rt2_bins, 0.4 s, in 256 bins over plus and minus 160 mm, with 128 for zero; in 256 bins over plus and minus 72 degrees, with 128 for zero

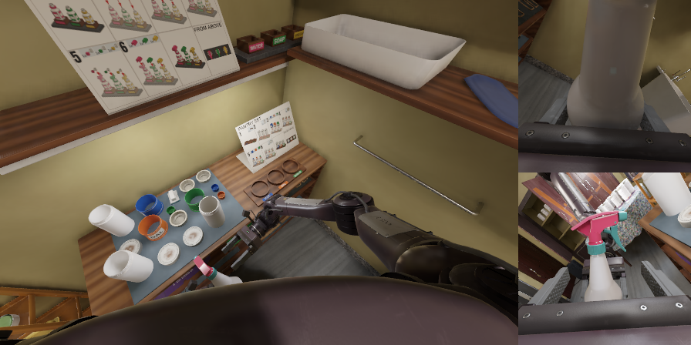R 276 82 952, -59 80 -11, 65 39 -65, 104. L 174 75 862, 23 -94 -26, -71 -35 62, 82. Base. Head -7 53. Camera 128 -7 1648, 60 -7 -80, -12 -99 0

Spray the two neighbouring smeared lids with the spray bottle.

0 127 133 126 129 130 133 14 121 119 124 127 129 122 73 128 128 128 128 128
